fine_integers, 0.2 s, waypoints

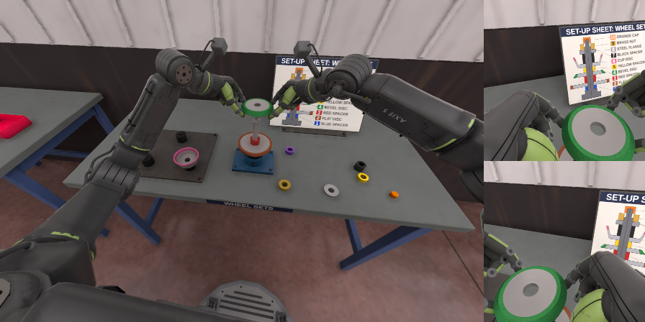R 587 2 1047, -2 61 -79, 100 4 0, 29, tips 15 16 124, 15 77 126, 6 44 74, -10 40 66, -21 39 59. L 584 93 1047, 2 -61 -79, -100 -3 0, 29, tips 15 -16 125, 15 -77 125, 6 -43 74, -10 -40 66, -21 -39 60. Base. Camera 102 13 1342, 66 11 -74, 17 -99 0
58687,222,104739,-18026,-18756,-6132,2942,1503,1620,12434,1495,7737,12576,634,4386,7422,-995,4041,6597,-2127,3931,5917,58358,9273,104690,18755,-18116,6379,2887,1520,-1650,12507,1488,-7728,12542,644,-4345,7396,-998,-4009,6613,-2093,-3946,5968,0,0,0

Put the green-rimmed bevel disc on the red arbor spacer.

58707,227,104126,-18030,-18760,-6127,2917,1531,1694,12434,1496,7747,12495,635,4391,7345,-1002,4077,6571,-2098,3930,5912,58391,9179,104073,18752,-18113,6389,2770,1622,-1749,12517,1524,-7750,12543,645,-4351,7336,-1004,-4015,6581,-2071,-3954,5976,10,14,1
